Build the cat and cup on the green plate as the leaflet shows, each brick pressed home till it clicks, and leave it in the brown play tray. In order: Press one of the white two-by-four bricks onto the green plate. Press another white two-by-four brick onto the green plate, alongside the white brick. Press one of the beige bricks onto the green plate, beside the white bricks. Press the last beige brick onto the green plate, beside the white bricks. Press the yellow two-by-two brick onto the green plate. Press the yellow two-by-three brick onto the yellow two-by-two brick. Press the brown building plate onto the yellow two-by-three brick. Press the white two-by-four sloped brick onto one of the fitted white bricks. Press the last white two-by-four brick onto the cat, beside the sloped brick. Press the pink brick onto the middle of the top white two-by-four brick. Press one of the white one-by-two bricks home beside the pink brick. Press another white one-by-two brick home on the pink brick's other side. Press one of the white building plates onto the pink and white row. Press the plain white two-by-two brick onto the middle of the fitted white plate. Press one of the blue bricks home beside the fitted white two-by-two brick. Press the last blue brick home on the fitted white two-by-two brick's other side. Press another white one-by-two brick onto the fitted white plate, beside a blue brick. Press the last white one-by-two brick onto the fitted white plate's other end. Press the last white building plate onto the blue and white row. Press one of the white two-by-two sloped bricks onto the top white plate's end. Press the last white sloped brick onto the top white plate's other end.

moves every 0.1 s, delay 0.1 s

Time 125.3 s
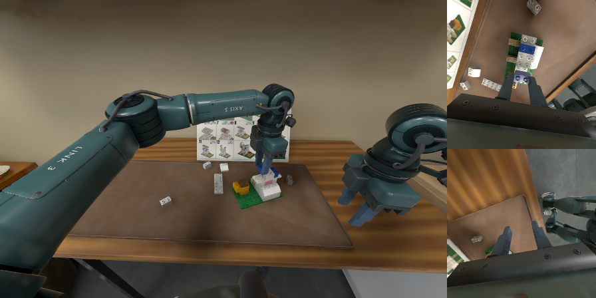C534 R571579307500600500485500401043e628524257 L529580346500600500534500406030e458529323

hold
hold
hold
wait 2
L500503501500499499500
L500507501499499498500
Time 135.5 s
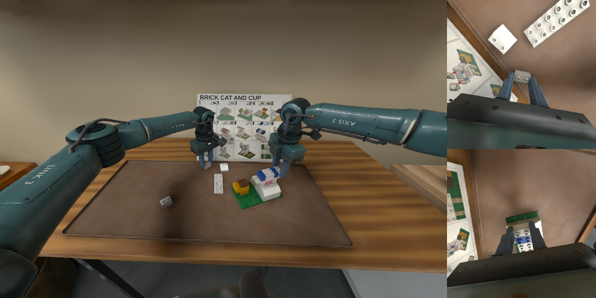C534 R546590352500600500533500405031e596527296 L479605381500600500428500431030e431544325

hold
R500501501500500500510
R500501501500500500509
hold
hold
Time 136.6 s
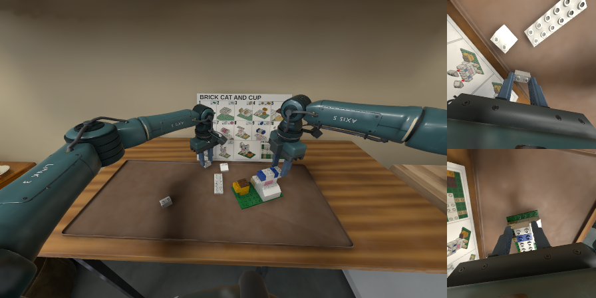C535 R546587352500600500533500406040e596526296 L479602381500600500428500431030e430543324

R507471495500489500503 L517473486500488500500
R514481492500479500500 L529475477500479500500
R521493488499470500500 L539479470500472500500
R524500486499466500500e520501485 L542482466500470501500
R524503486500465500500e521502484 L543482466500469501500e521486500
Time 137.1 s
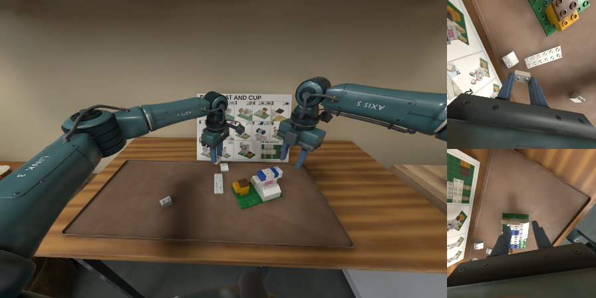C534 R553577347500600500564500423043e601523291 L494589370500600500456500410030e433536325

R522512486500465500500e520508485 L542482467500469500500
R523523486499465500500e520513485 L542481467501469499500
R523530487499465500500 L542482467501469500500
R522530488500466500500 L541483468500470500500
R518525489500473500500 L532491475500477500500
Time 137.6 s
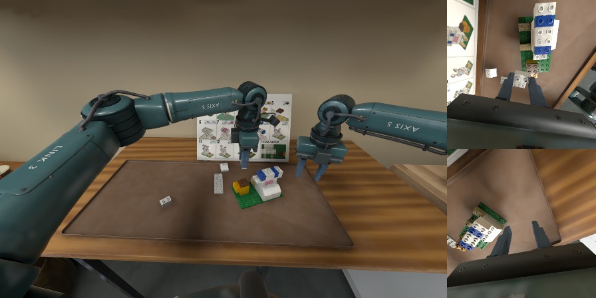C535 R566587340500600500598500478043e613527283 L517579352499600500511500401030e446529324

R513518492500481500500 L521500484500484499500
R507510496500488499500 L510506492500491499500
R503506498500493499500 L505506496500496500500
L502504499500498500500
R501501500
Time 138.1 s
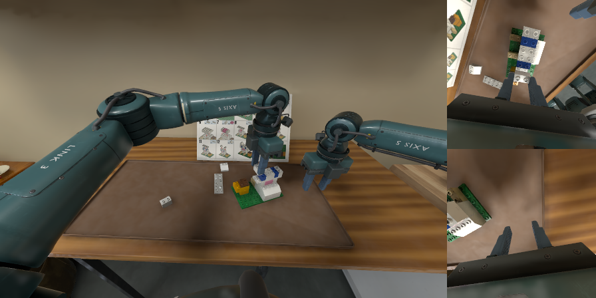C535 R571594337500600500600500506043e617532278 L526579345500600500532500405030e455528324

hold
hold
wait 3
L499503499500499499500
L498508499
L500513500500499499500
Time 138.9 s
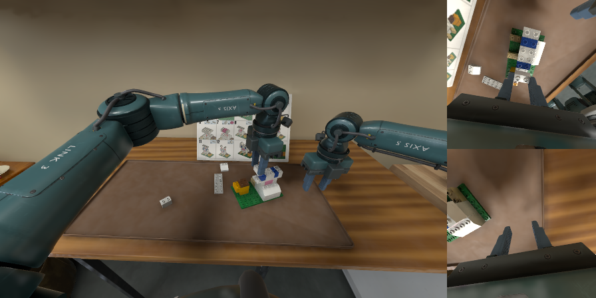C534 R571594337500600500600500505043e617532278 L526580345501600500533500406030e454529324

L502515501
L502512501
L501508500
hold
hold
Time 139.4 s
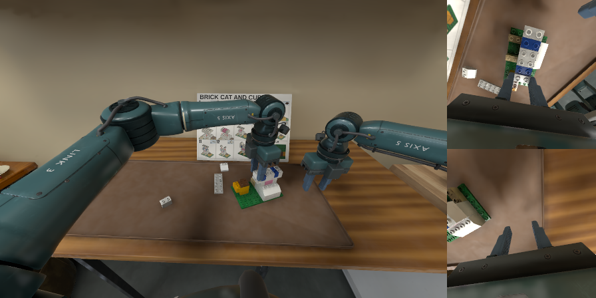C534 R571594337500600500600500505043e617532278 L526586345501600500534499406030e454532324

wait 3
L500504500
L500507500
L500507500
hold
L500503500
L500501500
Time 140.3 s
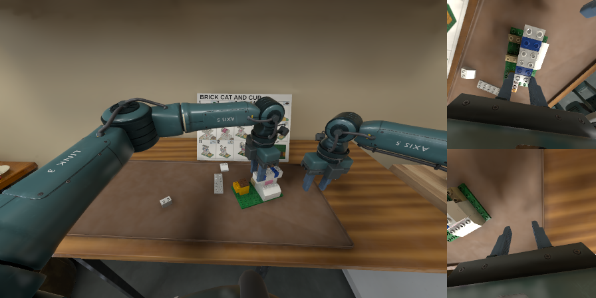C534 R571594337500600500600500505043e617532278 L526587346502600500534500406030e454532324

hold
hold
L500501500500500500510
L500501500500500500509
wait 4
L500498500
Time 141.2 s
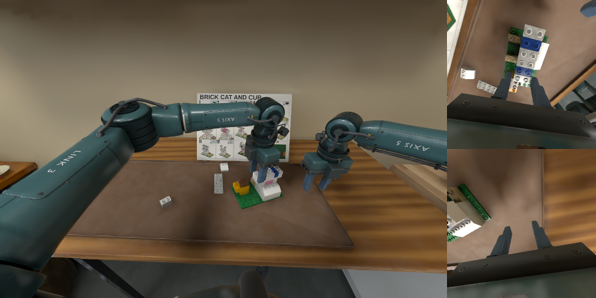C534 R571594337500600500600500505043e617532278 L526587345501600500534500406039e454532324

L500490500
L497482500500501500500
L485484498500507500500
R498498500 L470492495499514500503
R490491502 L456502494499521501500
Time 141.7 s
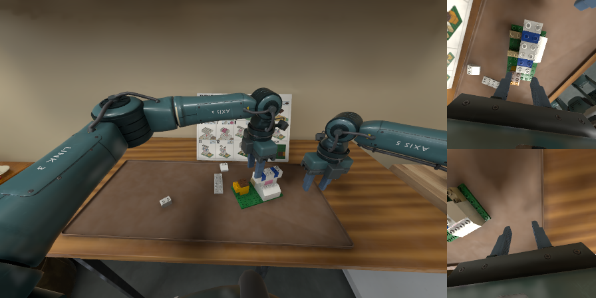C534 R571594337500600500600500505043e617532278 L521581345502600500527500404039e451530324

R480482505 L448510494499525501500
R467476509 L444515493499526500500
R454474511 L443516492499527500500
R448476513e464483529 L444515493499527501500
R446480514 L444515493499527501500
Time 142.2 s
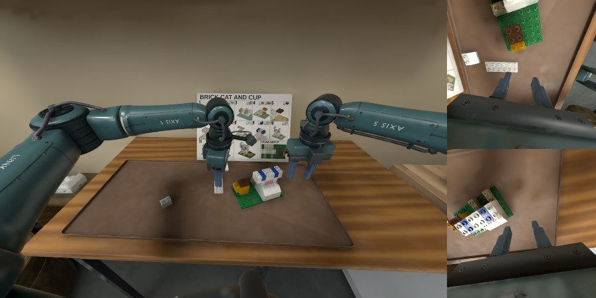C535 R554583341500600500600500505043e609528286 L493587341501600500480500402042e423533322

R445489514 L444515492500526500500
R443497514 L444515492500527500500
R443500514 L445515493499527500500e455504470
R443502515 L447514494499526501500
R446512514 L458511494500521500500
